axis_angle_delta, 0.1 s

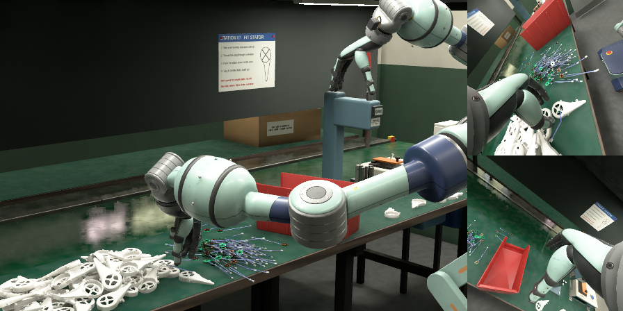R 502 31 371, 0 0 -100, 100 0 0, 96, tips 15 -12 123, 21 106 124, 4 106 125, -13 107 122. L 535 544 51, 8 9 -99, -46 89 5, 35, tips 15 -21 124, 23 -72 125, 6 -72 125, -10 -40 66. Camera -509 1371 539, 72 -67 -20, -68 -73 0

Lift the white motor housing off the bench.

right position: 0.0 0.0 0.0; rotation: -0.14 -0.96 -0.24 0.1
left position: 0.0 0.1 -0.8; rotation: 0.68 0.72 0.16 2.7; gripper: 2.7; thumb: 0.0 -0.2 0.0; index: 0.0 0.1 0.0; middle: 0.0 0.1 0.0; ring: 0.0 0.0 0.0
